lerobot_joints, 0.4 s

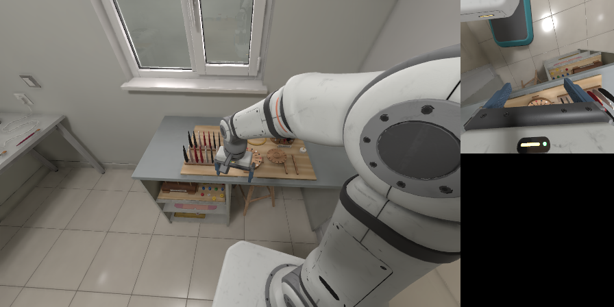R joints -42 6 125 0 48 42, 344 255 258, 0 0 -100, 0 100 0, 110. Torso joints 516. Base. Head 16 48. Camera -2 171 766, 65 18 -74, 27 -96 0
{"j1.pos": -41.8, "j2.pos": 6.3, "j3.pos": 125.5, "j4.pos": 0.0, "j5.pos": 48.2, "j6.pos": 41.8, "grip.pos": 100, "t1.pos": 515.7, "forward.pos": 0.0, "left.pos": 0.0, "turn_left.pos": 0.0, "pan.pos": 15.9, "tilt.pos": 47.6}

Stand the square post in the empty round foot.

{"j1.pos": -42.0, "j2.pos": 6.3, "j3.pos": 125.4, "j4.pos": 0.0, "j5.pos": 48.3, "j6.pos": 42.0, "grip.pos": 100, "t1.pos": 515.7, "forward.pos": 51.6, "left.pos": 4.0, "turn_left.pos": 6.8, "pan.pos": 15.9, "tilt.pos": 47.6}
